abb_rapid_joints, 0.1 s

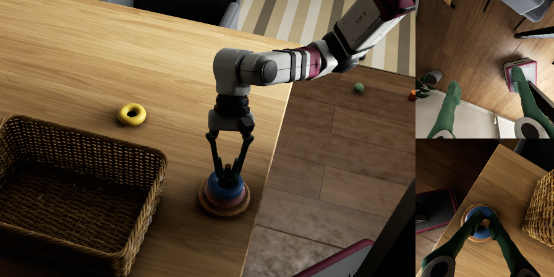R joints -8 23 119 51 -86 133, 363 -242 91, 29 50 -82, 87 -50 0, 11. L joints 46 40 46 -147 99 166, 532 383 182, 0 0 -100, 0 -100 0, 100. Torso joints 819. Camera 721 244 871, -35 -56 -75, -88 48 5
T_ROB_R: MoveAbsJ [-7.5,22.8,119.4,50.7,-86.1,133.3], vmax, fine, tool0;
T_ROB_R: g_MoveTo 10.6;
T_ROB_L: MoveAbsJ [45.8,40.3,46.3,-147.4,98.8,166.2], vmax, fine, tool0;
T_ROB_L: g_MoveTo 100.0;
Set_torso [819.0];

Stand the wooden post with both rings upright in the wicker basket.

T_ROB_R: MoveAbsJ [-8.0,24.2,123.0,51.0,-87.0,137.5], vmax, fine, tool0;
T_ROB_R: g_MoveTo 0.2;
T_ROB_L: MoveAbsJ [45.7,40.4,46.6,-147.2,98.9,166.3], vmax, fine, tool0;
